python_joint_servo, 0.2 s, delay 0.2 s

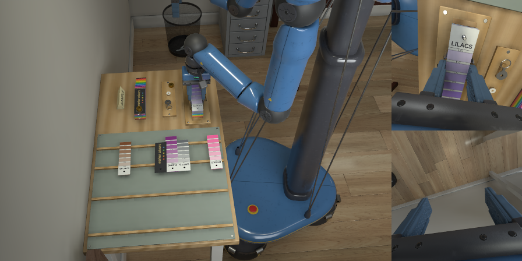R joints 33 15 98 0 -113 -33, 448 -455 94, 0 0 -100, 0 100 0, 94. L joints -38 -4 113 0 -109 -45, 336 18 50, 0 0 -100, 99 13 0, 38. Torso joints 695. Base. Camera 260 1079 1121, 5 -64 -77, -100 -6 -1
right.servo_j([0.576, 0.268, 1.704, 0.000, -1.973, -0.576])
right.gripper.move(0.094)
left.servo_j([-0.656, -0.070, 1.979, 0.000, -1.911, -0.780])
left.gripper.move(0.038)
torso.move(0.695)
base.move(0.000, 0.000, 0.000)

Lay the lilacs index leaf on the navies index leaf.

left.servo_j([-0.656, -0.076, 1.957, 0.000, -1.881, -0.780])
left.gripper.move(0.034)
